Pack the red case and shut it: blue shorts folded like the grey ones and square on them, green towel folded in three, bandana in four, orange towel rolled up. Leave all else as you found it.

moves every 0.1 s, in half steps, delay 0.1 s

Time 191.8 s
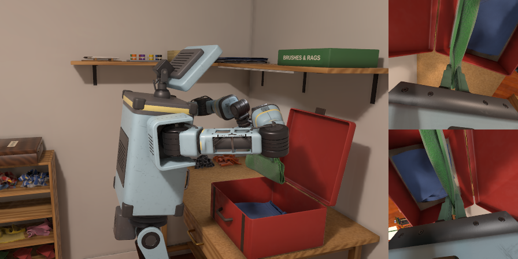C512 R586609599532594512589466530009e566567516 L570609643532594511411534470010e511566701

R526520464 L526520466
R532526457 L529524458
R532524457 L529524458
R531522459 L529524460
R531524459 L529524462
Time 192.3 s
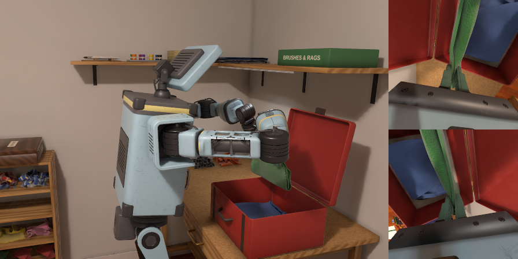C512 R593615589532594512589466530009e563571506 L578615634532594511411534470010e518569691

R529524458 L529524460
R529526460498498498500 L529526462
R522538475 L520536479500498498500
R513548494 L511548496
R508552503501500496500 L507554505500500498500e500522498
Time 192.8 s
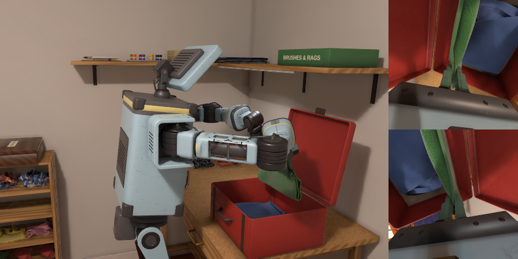C512 R600623581532594512589466531009e561576501 L585623626533594511411535469010e521575682

R508554503 L505554505502500498500
R508554499501500496500 L506552503502498498500
R508554499 L506554503500498498500
R508554501499500496500 L506556503500500498500
R506554503499500496500 L505554505503500496500
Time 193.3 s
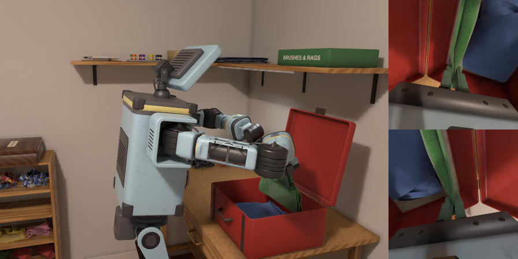C512 R602638582534593512588464530009e561582502 L587638627534593512412536469009e521582681

R502550500501500494500e498516500 L500550502503500496500
R498546498503500492500 L496548501501500494500
R497544495503500492500 L494546499501500492500
R493544495501500492500 L492544501503498494500
R485536493501500492500 L482536497503498494500
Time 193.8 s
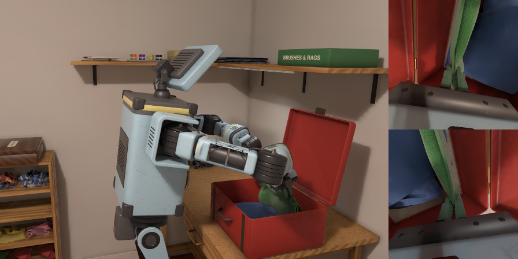C512 R602651582538591514586460530009e560588501 L586651627539591513414541470009e520589681

R477528490501500494500 L473528493503500494500e497510504
R472524487501500494500 L469526491503500496500e497508504
R470526487501500494500 L467526492503500496500
R468532486501500494500 L463530490
R464536486 L461536489500498498500
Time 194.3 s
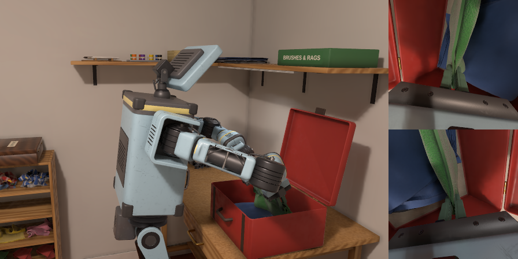C512 R595659579542589515584455530009e557592497 L579659624543589514416545471009e519593681

R462538485501502496500 L459540489500498498500
R462538485 L459538489502500498500
R466536486498500500500 L463536490502500502500
R474534487498500502500 L471534493499500504500
R477534490497500504500 L473536493499500506500
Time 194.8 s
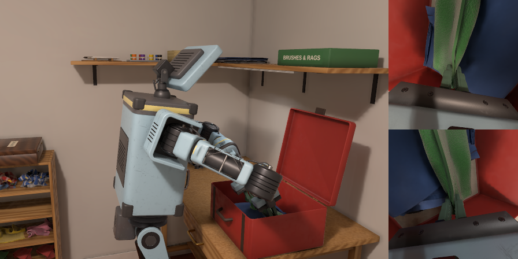C512 R585669576543589515584455529009e554597494 L569669621543589515416545471009e517600681

R477532490497500506500 L475532494499498506500
R487520494 L484520497499498504500
hold
hold
R500500498
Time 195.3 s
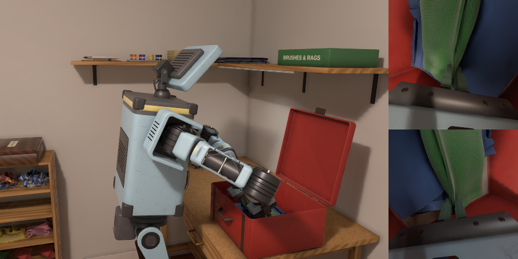C512 R581675574540591515585458530009e553599494 L565674619540590514415543470009e517603680

R498500498498500500515 L496502501500500502516
R495500495 L490500500
R489500496 L486500498
hold
L498500498
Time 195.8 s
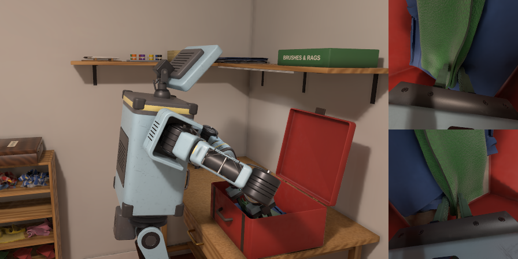C512 R579675574540591514585458530024e553599493 L563675619540591514414542470025e516603681

Le505492497
R498498500 L496498497
R483488495499500506503e503486496 L483488495499500506500
R469478491498500512500 L469480491496500510500
R469474491496500513500 L471474491496500511500
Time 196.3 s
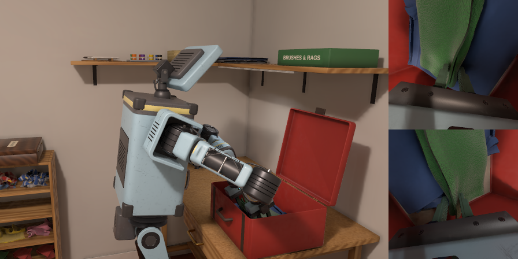C512 R576672572536592513587462531027e553597492 L560672618537592513413539470025e517601681

R477474492496500513497 L477474492496500513500
R481474493496500513500 L483472493496500513500
R485472495496500511506 L485472493496500513505
R490464496496502510500 L490464498496500510500
R499454496497500508508 L497454504499500508504
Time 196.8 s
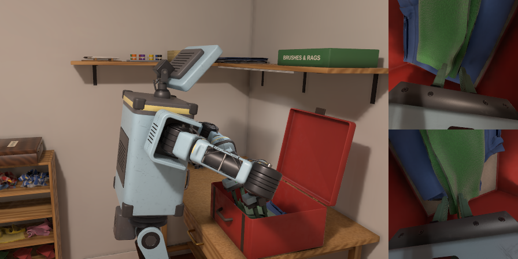C512 R571664571526596509591473531030e553592491 L555664616526596509409527468030e517597683

R505450497497500506500 L501450506499500506500
R505450497497500506504 L503452505499500506503
R504452499499500506500 L501452504497500506500
R504452499499500506503 L503450507499500506504
R505450497497500506500 L503452507499500506500
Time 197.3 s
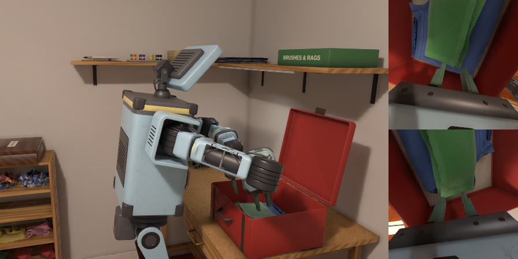C512 R572650570521598507592478532040e554586490 L556650618520598507408522468041e518591686

R505450497499500506504e504470499 L501452504499500506503e503468507
R505450497499500506500 L501452504497500506500
R502454498 L502454502
R502474500498500502500 L502474502500500502500
R502492500 L502490502
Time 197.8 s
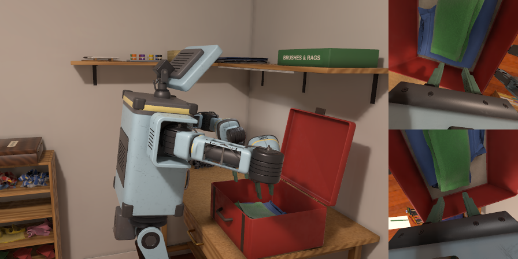C512 R573638569517598506593482533044e555580490 L556638619517598506407518468044e519584687

R500500500500500502500 L500500500
hold
hold
hold
B500503502
B499508505
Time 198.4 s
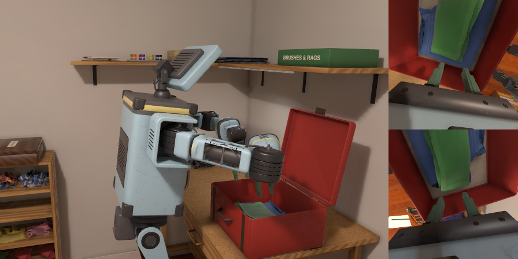C512 R573638570516599506593483533044e555580490 L556638619517598506407518468044e519584688

R500500502 B498514508
B497520511
B496525514
B496528517
B496531518
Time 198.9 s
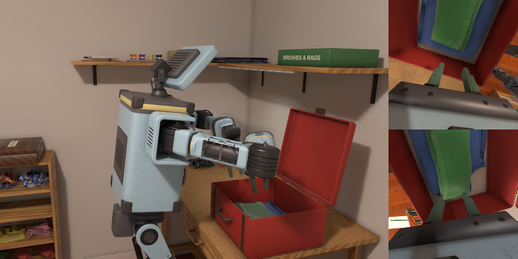C512 R569638585516599507591483537044e554580505 L549638634516598507409518463044e509584700

B495534520
L500500502 B494535520
B495534520
B495534520
B495532519
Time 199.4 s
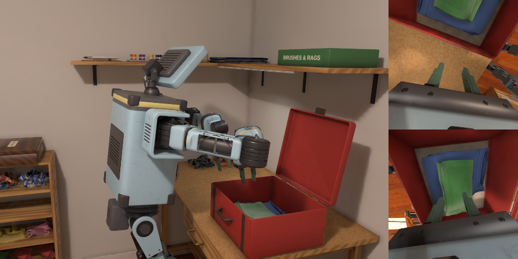C512 R560638610515599508588483544044e551580529 L536638657516598508412518456044e491584720

B495530518
B496526516
B497522513
B498517510
B498512507
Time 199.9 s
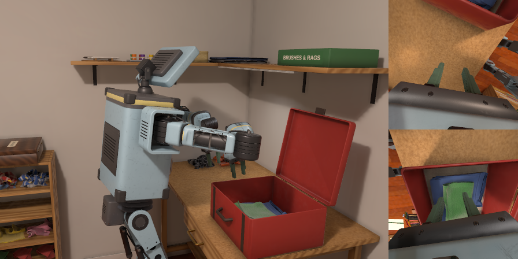C512 R552638628515599508586483549044e548580546 L526638674515598508414518451044e477584734

B499507504
B501503504
B504504509
B508510518
B511516528
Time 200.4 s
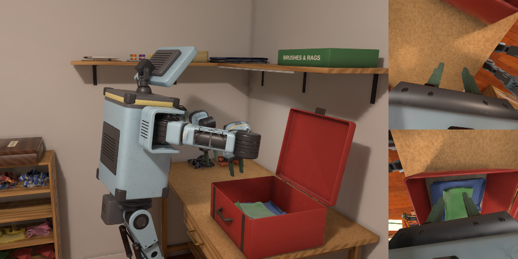C512 R552639635515598510584483552044e551580554 L524638679515598509416518449044e473584739

B515521537
B518526545
B520529551
B522533557
B524535561
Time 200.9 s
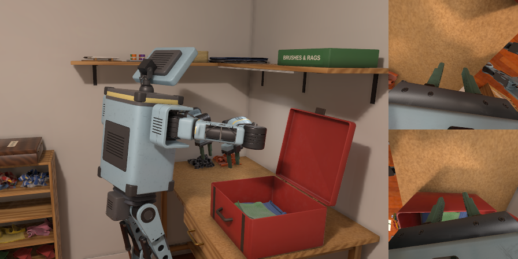C512 R550639673513599512573483566044e564580593 L515638712513598512427518434044e454584761

B525536564
B525537565
B525537566
B524536564
B524535561
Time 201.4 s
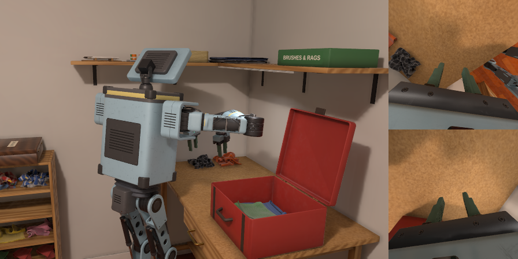C512 R537639725509599514554483582044e570580650 L493638754510598514445518418044e422584786

B522532556
B520528551
B517524544
B514520536
B511516528
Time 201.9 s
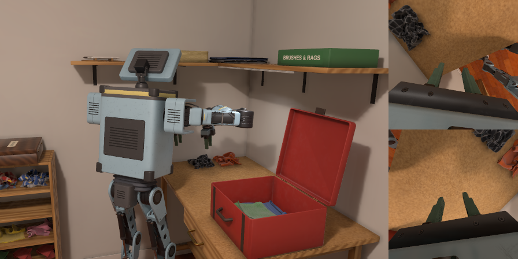C512 R518638760507599516538483591044e565580693 L470638780507598516461517409044e394584798

B507510518
B504505509
hold
hold
hold
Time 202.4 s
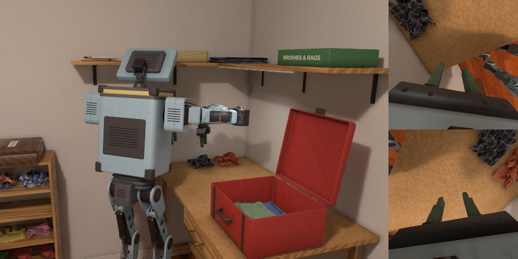C512 R515638766506599516535483592044e563580700 L465638784506598516465518408044e389584800

hold
hold
hold
hold
hold
R500514500498500502500e502520502 L500514500498500502500e501524504
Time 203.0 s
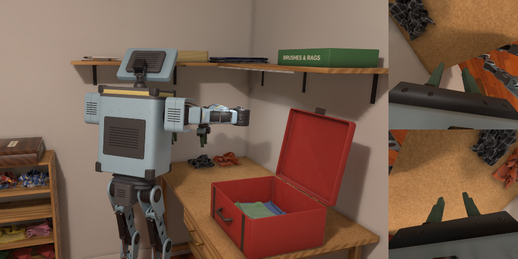C512 R514638766506599516535483592044e563580700 L465638785506598516465518408044e389584800

R498536498496500501500e507556509 L498536498496500501500e506562513
R498552498496500501500e512582512 L498552498496500501500e508590522
R500546500e512584512 L500546500e510590522
R502528502504500499500e511568508 L502528502504500499500e513570520
R502514502505500497500e509552508 L502512502e513550516
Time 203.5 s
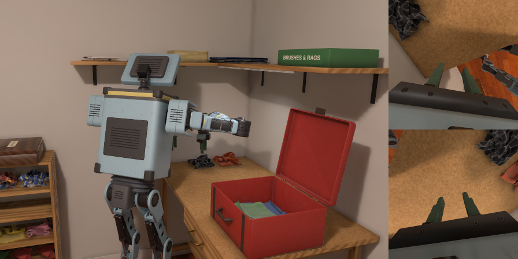C512 R514650765505599515535485592044e566599703 L465650784506599514464516408044e391604805

R501500508e505526505 L501500508504500499500e509524508
R500494512502500498500
R498500512 L500500510
R497510508 L497510508
R499510508e502512502 L496510510e501512504
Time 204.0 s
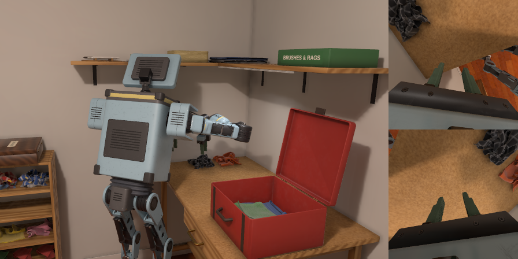C512 R515650765506598517535482592044e566602703 L466650783506598517464518408044e392608806

R498510510e501516504 L496512510e503516505
R498510510e501516504 L498512512e503516505
R498506512498500500500e502510502 L500506512e504510503
R496512511e502514502 L498512512498500500500e502516502
R496510513e502514502 L498512512e502516502
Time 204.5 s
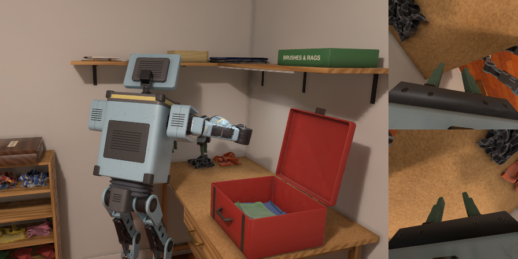C512 R515653764506598516535483592044e566606704 L466652783506598517464518408044e393612807

R496510511e502514502 L496512511e502514502
R498510512e502514502 L498510512e504512503
R498510512e502512500 L498510512e504512503
R498508512e502510500 L498510512e502510502
R498504514e500508500 L498508514e502508502
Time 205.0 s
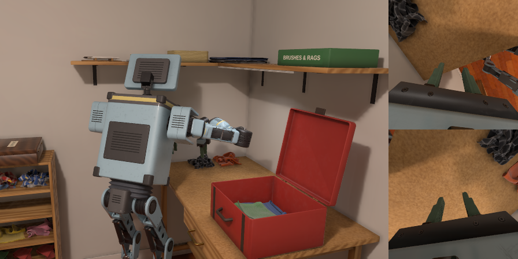C512 R515655764506598516535483592044e567610705 L466654783506598517464518408044e393616807

R498504514e500506500 Le500506500
Re500504500
hold
hold
R510510538499488496500 L514514525497486495500e504494503
R523516565497474491500 L532524536495474491503e508488503
